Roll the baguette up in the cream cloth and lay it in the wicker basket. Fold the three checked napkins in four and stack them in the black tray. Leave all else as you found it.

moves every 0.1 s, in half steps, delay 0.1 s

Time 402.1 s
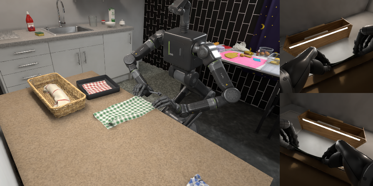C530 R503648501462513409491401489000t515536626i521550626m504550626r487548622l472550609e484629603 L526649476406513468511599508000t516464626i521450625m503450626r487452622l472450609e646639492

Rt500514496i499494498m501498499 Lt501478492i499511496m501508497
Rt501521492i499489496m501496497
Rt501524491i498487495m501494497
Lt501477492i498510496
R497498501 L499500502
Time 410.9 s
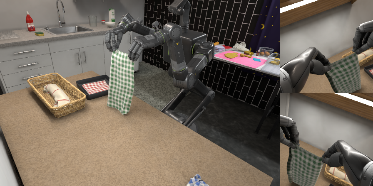C530 R469567481496584446438455435000t515538626i522551626m504550626r487547622l473549609e477554600 L492567455446584500570545555000t516464626i521451625m504450627r487453622l472451609e566609481

R477460536503504499500 L478458534501502498500t500486496
R470458545501504498500 L472458542501502498500
R466460552501504498500 L466460548501502498500e479458510
R464464558 L462462552501504498500e491454500
R462468561503502499500t501516495i498492497 L460466556501504498500t500484495i498506498e497454496
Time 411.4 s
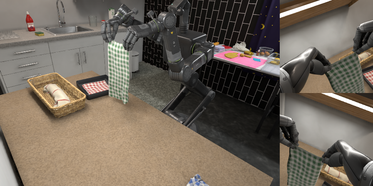C530 R462557490496585447436457436000t515538626i522550626m504550626r487547622l473549609e476550607 L485558464447585503572543555000t516465626i522452625m504450627r487453622l472451609e560599483

R460474560504502497500t501514495i498493497 L460472556t500482494i498507497e494458499
R461478559502504496500t501515495 L458478555501502498500t501480493i499508496m501507496e492462503
R463484560502504496500t501517495i499491497 L458484555503504499500t501479493i499510496e487466507
R466490557t502519494i499491497m501495498 L462490552503504499500t501478492i499512495m500508496e489472508
R471494557503502499500t502521493i499490496m501495497 L466494552t501478492e492476507
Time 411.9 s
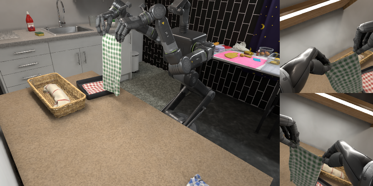C530 R452552504497586449434460437000t515538626i521551626m504550626r487547622l473549609e473549618 L474552478449586505574541553000t516463626i522450625m505450627r487453622l472451609e558588483

R474498554t501514495i499492497m500496498 L472498551501502498500e495476504
R476498555503504499500t501513496 L474498552501504498500e495476504
R476498555 L473498553e495476504
R477498558501504498500 L473498556502504501500e491478509
R478498561i500491497 L475498557503504499500
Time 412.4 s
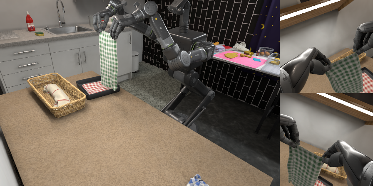C530 R445552517496586450432461438000t515539626i521552626m503550626r487547622l473549609e471551629 L466552490450587507576539552000t517463626i525451625m502450627r487453622l472451609e556582485

R480496562501504498500 L477498558
R480498562 L478498561501504498500t499483494i496508497m502507497
R482498561 L480498562t499487496i496506498m502505497
R483498563503502499500 L481498562500504500500
R485498560503504499500 L483498559t499487496
